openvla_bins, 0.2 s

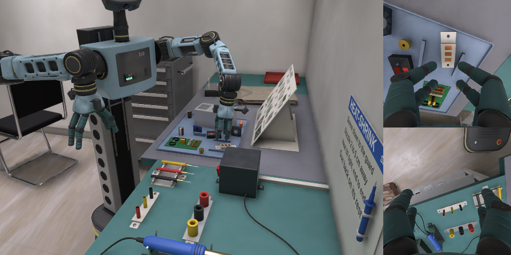R -295 23 881, 2 91 42, 60 -35 72, 112, tips 19 -66 131, 19 66 131, -19 66 131, -19 -66 131. L 123 27 1204, -11 90 41, 1 42 -91, 34, tips 19 25 130, 19 -25 130, -19 -25 130, -19 25 130. Base. Camera 602, -2 -91 -42

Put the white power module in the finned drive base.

128 128 128 128 128 128 255 128 128 128 128 128 128 128 128 128 128 128 128 127 128 128 128 128 128 93 128 128 128 128 128 128 128 128 128 128 128 128 128 128 128
